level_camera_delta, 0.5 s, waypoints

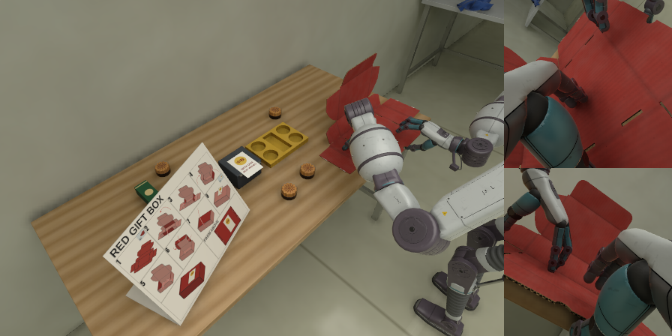R 596 897 1005, -52 67 53, -47 -74 48, 61, tips 22 17 153, 30 98 155, 6 98 154. L 396 897 1017, -18 96 22, -70 3 -72, 119, tips 22 15 151, 30 -126 155, 5 -130 155. Base. Camera 1697, -3 72 69, 100 4 0

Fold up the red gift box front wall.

R493459508497500496489t500499500i500500500m500500500 L499510499499500500488t504494501i501514503m500500500
